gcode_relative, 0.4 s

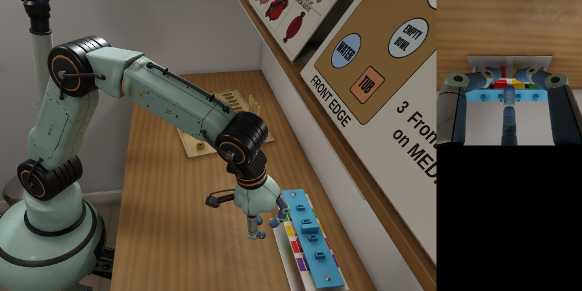R 482 -260 153, 25 0 -97, 50 86 12, 23, tips 0 -21 144, 16 9 143, -16 9 143. Base. Camera 319 -726 756, 10 78 -62, 99 -13 0

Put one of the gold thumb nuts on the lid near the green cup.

G91 G1 X-0.4 Y-0.5 Z-1.0 A0.0 B0.0 C0.0 S38.0
M100 (index) 1.6 0.9 0.7
